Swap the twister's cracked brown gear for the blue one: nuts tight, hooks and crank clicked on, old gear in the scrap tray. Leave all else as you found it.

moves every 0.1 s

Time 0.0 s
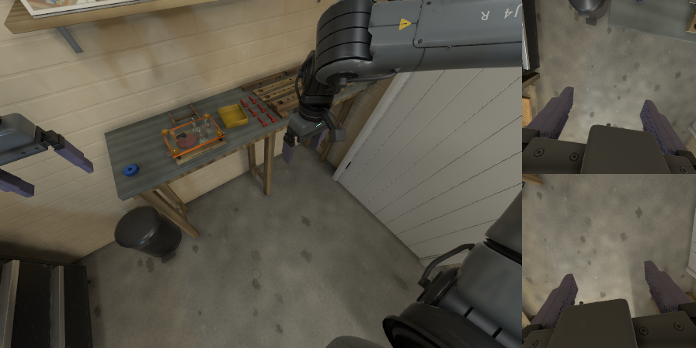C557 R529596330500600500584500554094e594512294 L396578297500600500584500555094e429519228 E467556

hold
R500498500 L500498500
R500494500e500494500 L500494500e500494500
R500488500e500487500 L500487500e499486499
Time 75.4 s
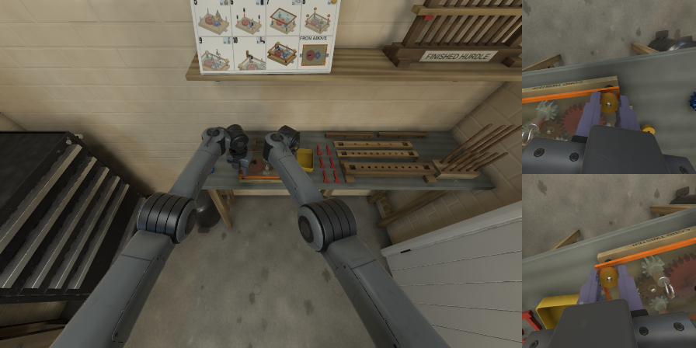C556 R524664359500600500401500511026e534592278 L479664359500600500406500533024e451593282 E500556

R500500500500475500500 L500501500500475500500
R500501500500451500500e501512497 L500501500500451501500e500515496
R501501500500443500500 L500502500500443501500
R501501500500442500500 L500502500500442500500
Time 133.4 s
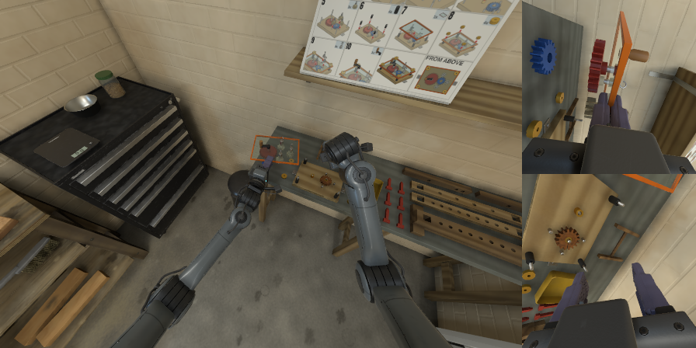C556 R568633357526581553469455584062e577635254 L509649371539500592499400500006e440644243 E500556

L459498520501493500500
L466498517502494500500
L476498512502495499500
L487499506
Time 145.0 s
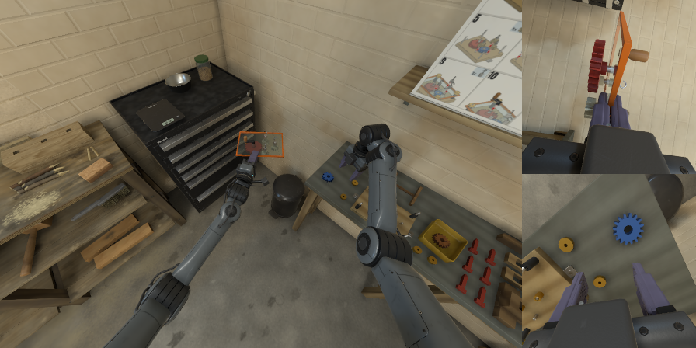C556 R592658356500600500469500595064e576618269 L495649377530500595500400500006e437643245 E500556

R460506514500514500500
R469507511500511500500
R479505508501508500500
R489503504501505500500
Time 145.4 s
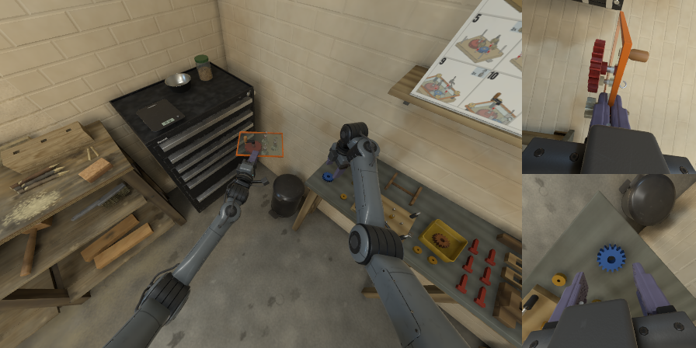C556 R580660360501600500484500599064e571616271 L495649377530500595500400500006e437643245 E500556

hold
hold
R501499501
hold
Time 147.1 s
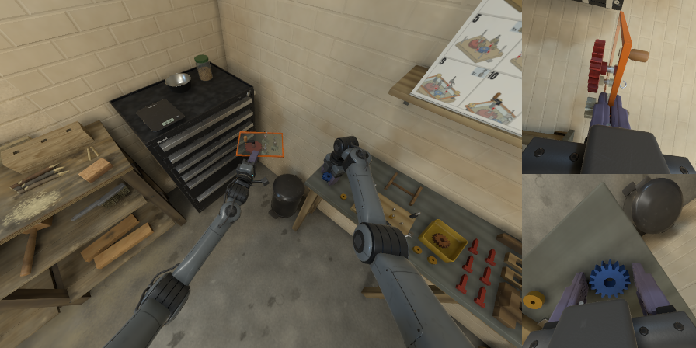C556 R580677361500600500472500596057e573615272 L495649377530500595500400500006e437643245 E500556

hold
hold
hold
R500498501
R500490501501498499500
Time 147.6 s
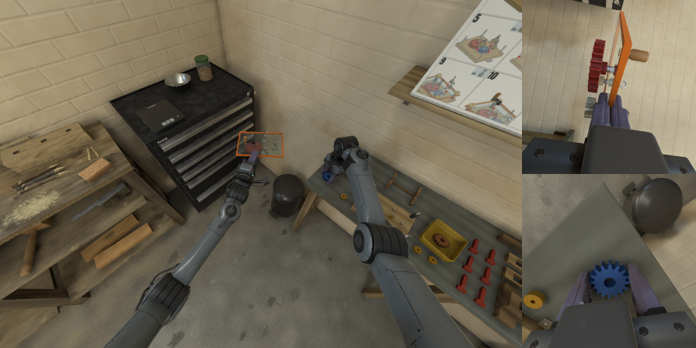C556 R580676361500600500471500596051e573615272 L495649377530500595500400500006e437643245 E500556

R500479501503495499500
R500469501504493498500
R499463499504491497500
R494466492504489497500
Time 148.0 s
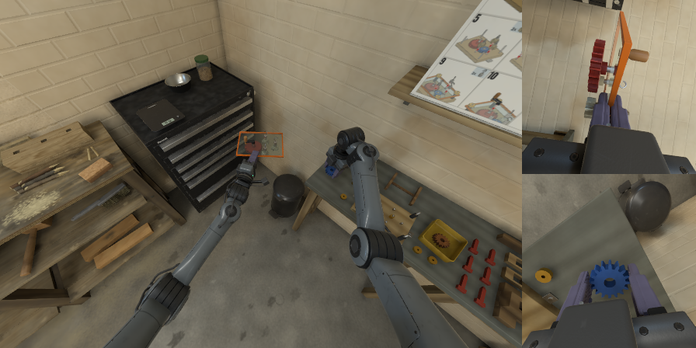C556 R580662361503600507460495591051e571619270 L495649377530500595500400500006e437643245 E500556

R488475484505489497500
R486487480504491497500
R488496481502494498500
R493499489
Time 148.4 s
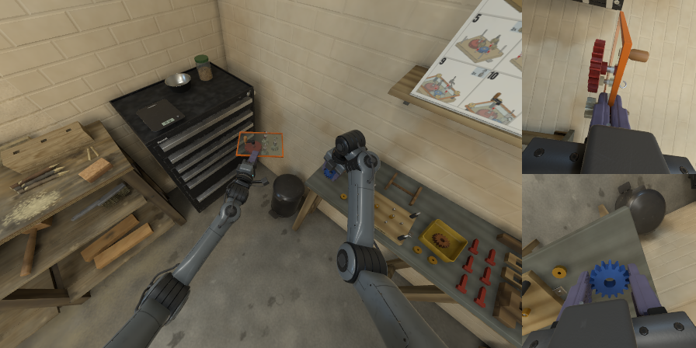C556 R574657352506599513449492586051e565628263 L495649377530500595500400500006e437643245 E500556

R497500497500499500500
R500500501
hold
hold
hold
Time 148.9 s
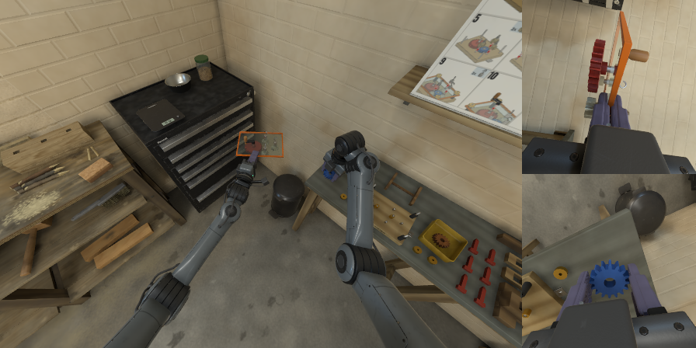C556 R574657352506599512449492586051e564629262 L495649377530500595500400500006e437643245 E500556

B499499496
B498497483
B496495467
B494493452
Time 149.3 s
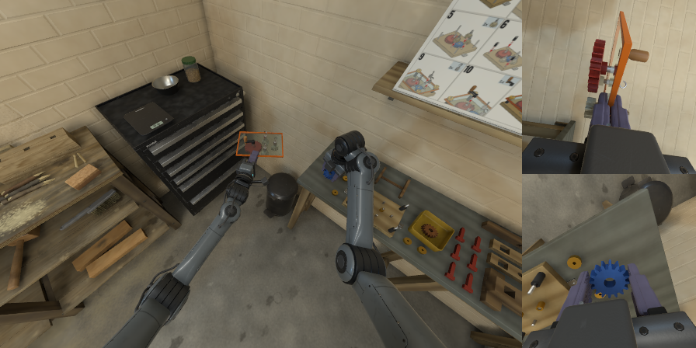C556 R574657352506599512449492586051e562629264 L495649377530500595500400500006e436643244 E500556

B492491441
L501499500 B491490435
B492491435
B493492441
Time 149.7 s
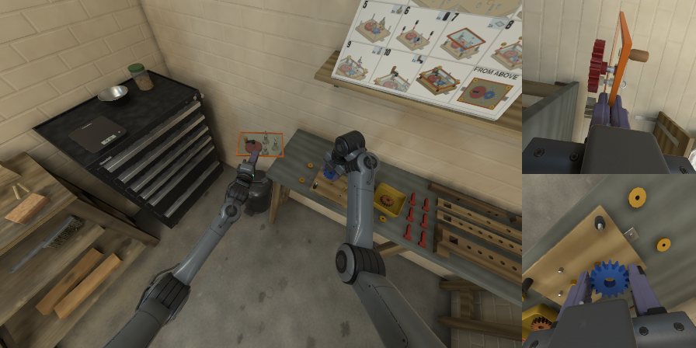C556 R574657352506599513449492586051e562629264 L495649377530500595500400500006e435643244 E500556

B494493451
B495494465
B497497482
hold
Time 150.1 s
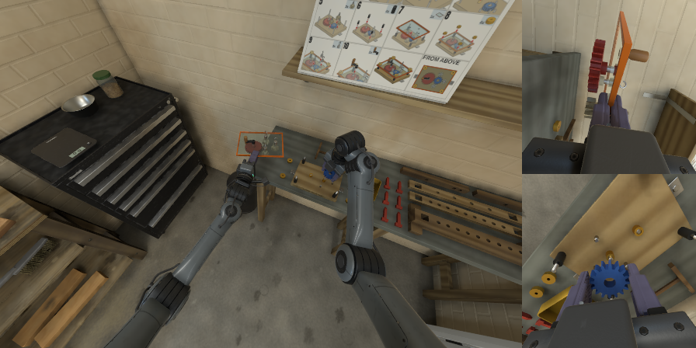C557 R574657352506599512449492586051e564629262 L495649377530500595500400500006e437643245 E500556

hold
hold
hold
hold
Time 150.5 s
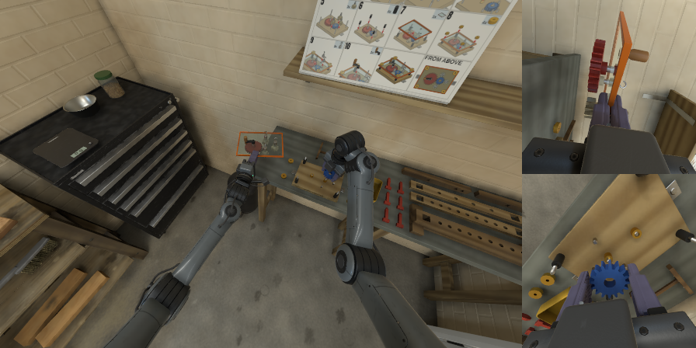C556 R574657352506599512449492586051e564629262 L495649377530500595500400500006e437643245 E500556

hold
R500501501
R499509501 L500499500
R499517501
R499518500
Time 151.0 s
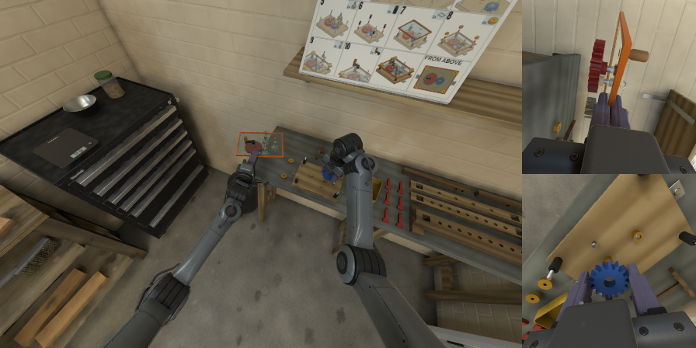C556 R574661353506599512449493586051e565630261 L495649377530500595500400500006e437643245 E500556

R500514501
R500507501 L500498501
hold
hold
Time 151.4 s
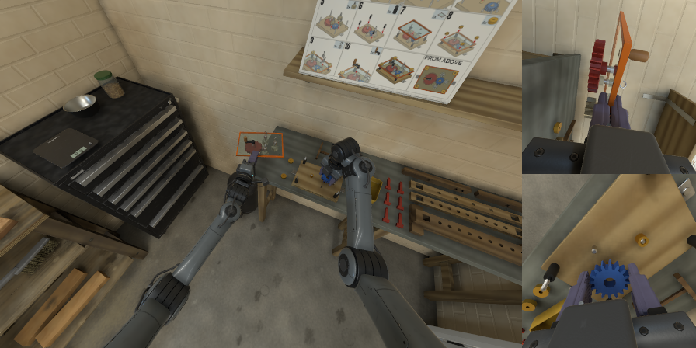C556 R574665353506599512449492586051e566631260 L495649377530500595500400500006e437643245 E500556

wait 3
R499500501
hold
R500499501
hold
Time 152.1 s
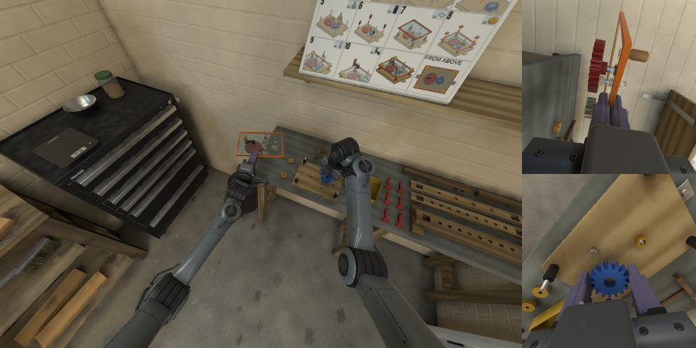C556 R574665353506599512449492586051e566631261 L495649377530500595500400500006e437643245 E500556

hold
R500506500
R500511500
R500511500
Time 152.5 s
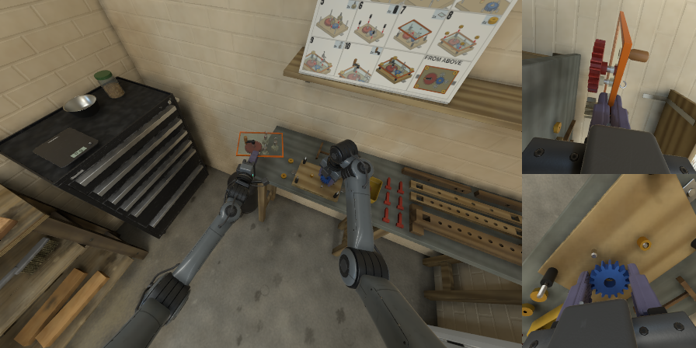C556 R573668353506599512449493586051e567631260 L495649377530500595500400500006e437643245 E500556

R500506501
R501502502
R501501503
R501500504
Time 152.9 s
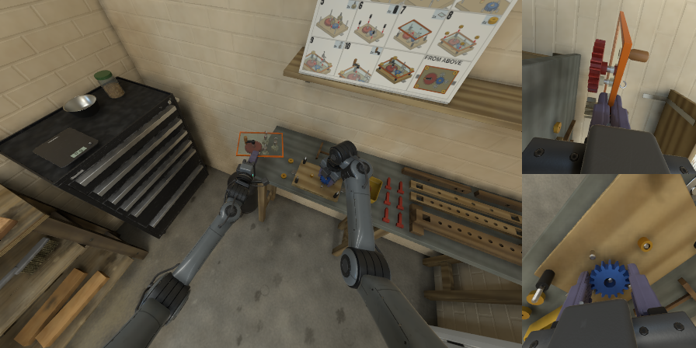C556 R574670353506599512449492586051e567631260 L495649377530500595500400500006e437643245 E500556

R501500503
R501500502497500502500
R501501502494500503500
R501501502492500503500
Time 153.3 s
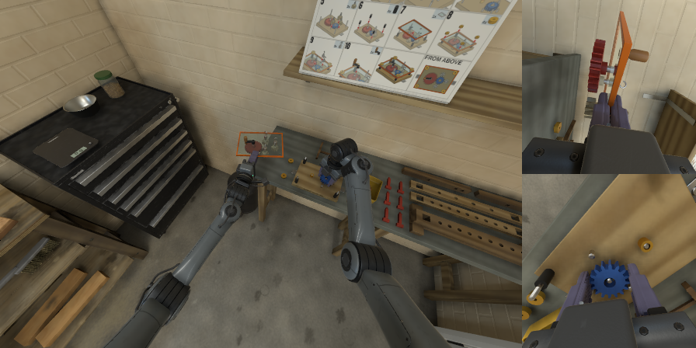C556 R574670354502600505449497586051e567628263 L495649377530500595500400500006e437643245 E500556

R500501501493500503500
R500501500496500502500
R500502500
R500502500
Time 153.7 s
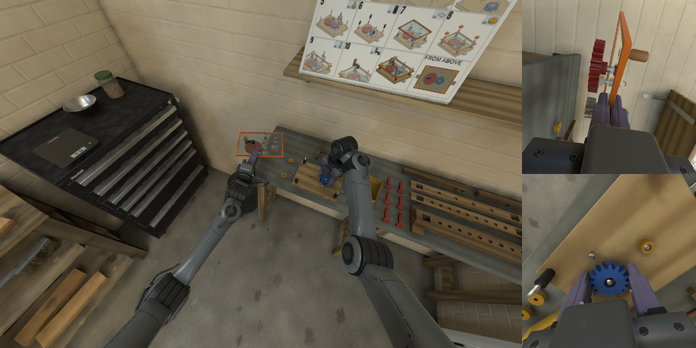C556 R574671353500600500449500586051e568624266 L495649377530500595500400500006e437643245 E500556

hold
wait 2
R500502500 L500498500
R500505500500500500510 L500497500
R500504500500500500508
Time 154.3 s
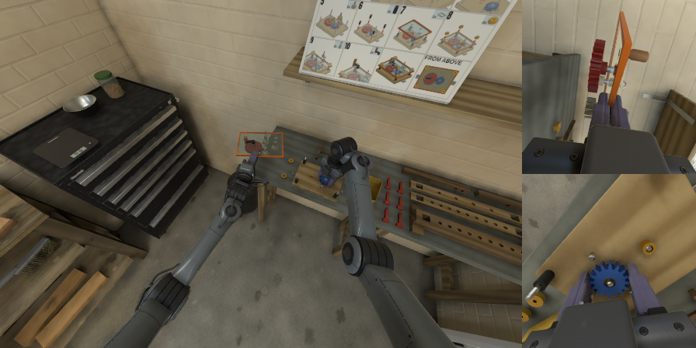C556 R574672353500600500449500586051e568624266 L495649377530500595500400500006e437643245 E500556

R500501501 L500498500
hold
hold
hold
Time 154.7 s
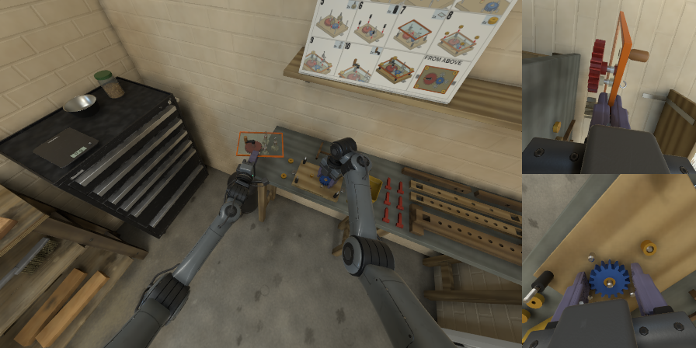C556 R574673353500600500449500586059e568624266 L495649377530500595500400500006e437644245 E500556

R500498500
R500487500
R499475501501501500500
R497464503507504497500
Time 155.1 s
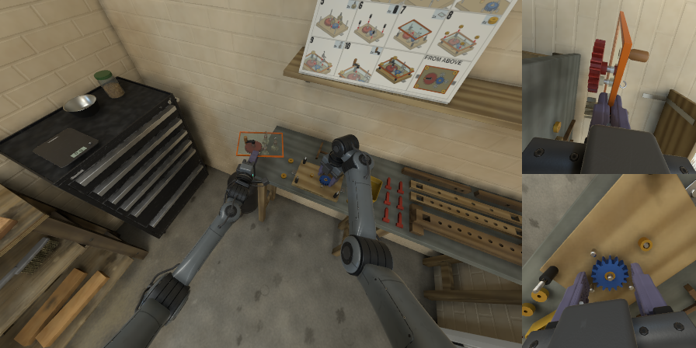C556 R574667353500600501449500586059e567624266 L495649377530500595500400500006e437644245 E500556

R495458504514507494500
R493457505520510492500
R492455506525511491500
R492457506525511492500
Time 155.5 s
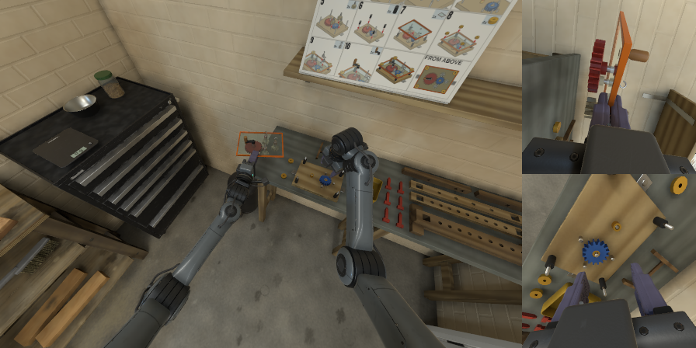C556 R571648355513595528460479589059e565632260 L495649377530500595500400500006e437644245 E500556

R491462505523510494500
R493470504519507496500
R495478503513505497500
R497489502507503499500
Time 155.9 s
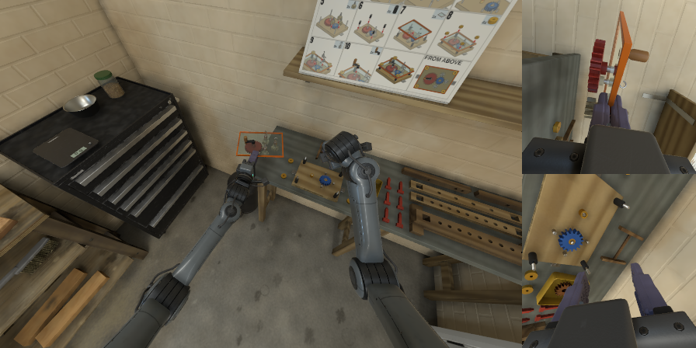C556 R568634357525582551469457585059e574634256 L495649377530500595500400500006e437643245 E500556

R499496501
hold
hold
hold
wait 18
